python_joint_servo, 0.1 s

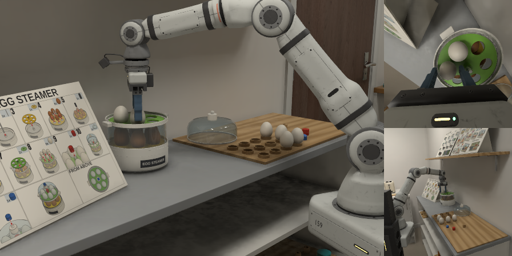R joints 41 34 70 0 77 -26, 528 -411 164, 0 0 -100, -26 -97 0, 54. Torso joints 432. Base. Camera 998 974 477, -41 -88 -24, -91 42 0
arm.servo_j([0.720, 0.587, 1.213, -0.002, 1.340, -0.456])
arm.gripper.move(0.054)
torso.move(0.432)
base.move(0.000, 0.000, 0.000)

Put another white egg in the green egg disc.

arm.servo_j([0.737, 0.545, 1.224, -0.001, 1.370, -0.473])
